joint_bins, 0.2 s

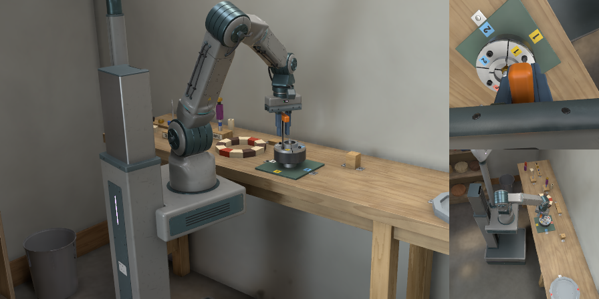R joints 93 27 97 130 148 -58 134, 382 -63 141, -1 0 -100, -93 36 1, 17. Torso joints 434. Base. Camera -892 -1448 720, 57 76 -32, 79 -61 -4

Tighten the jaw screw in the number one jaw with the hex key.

128 128 128 128 128 128 128 0 128 128 128 128
